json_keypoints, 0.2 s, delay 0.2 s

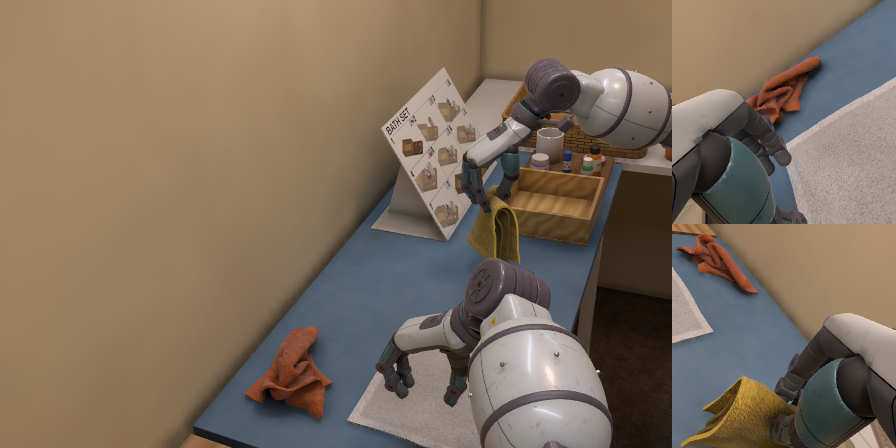R 622 -315 981, -1 0 -100, 90 43 0, 5, tips 19 41 153, 30 66 154, 6 67 154. L 606 149 904, 2 0 -100, -100 7 -2, 52, tips 21 -22 153, 30 -94 155, 6 -95 154. Camera 343 943 1693, 38 -77 -50, -91 -40 -8
{"right": {"points": [622.9, -315.3, 1101.0, 610.9, -320.1, 981.1, 633.1, -309.4, 981.0], "thumb": [18.8, 41.3, 153.2], "index": [30.0, 65.6, 154.5], "middle": [6.0, 67.3, 154.1]}, "left": {"points": [603.1, 148.8, 1024.0, 569.8, 151.9, 903.2, 641.5, 146.8, 904.7], "thumb": [21.3, -22.1, 153.2], "index": [30.3, -94.3, 154.7], "middle": [5.6, -94.5, 154.4]}}

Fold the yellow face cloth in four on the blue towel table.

{"right": {"points": [633.5, -305.0, 1107.0, 624.3, -308.7, 987.0, 642.6, -300.7, 987.0], "thumb": [24.0, 66.2, 144.7], "index": [29.0, 50.1, 147.9], "middle": [6.5, 59.7, 150.5]}, "left": {"points": [603.3, 149.0, 1024.2, 569.9, 151.9, 903.4, 641.9, 146.9, 905.0], "thumb": [21.5, -21.8, 153.2], "index": [30.2, -94.4, 154.6], "middle": [5.7, -93.9, 154.3]}}
